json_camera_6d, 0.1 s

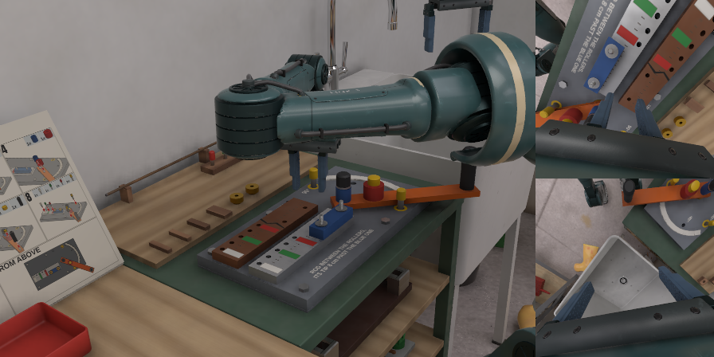R 389 -282 1306, 5 90 42, -97 15 -21, 110. L 76 9 1157, 5 90 43, -95 -8 29, 38. Base. Camera 581, -5 -90 -42
{"right": {"position": [0.389, -0.282, 1.306], "rotation": [0.258, 0.399, -0.880, -0.965, 0.150, -0.215], "gripper": 0.110}, "left": {"position": [0.076, 0.009, 1.157], "rotation": [-0.299, 0.424, -0.855, -0.953, -0.082, 0.293], "gripper": 0.038}, "base": [0.000, 0.000, 0.000]}

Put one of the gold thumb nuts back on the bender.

{"right": {"position": [0.390, -0.282, 1.306], "rotation": [0.258, 0.399, -0.880, -0.965, 0.150, -0.215], "gripper": 0.110}, "left": {"position": [0.045, -0.003, 1.202], "rotation": [-0.051, 0.433, -0.900, -0.997, 0.025, 0.069], "gripper": 0.038}, "base": [0.000, 0.000, 0.000]}
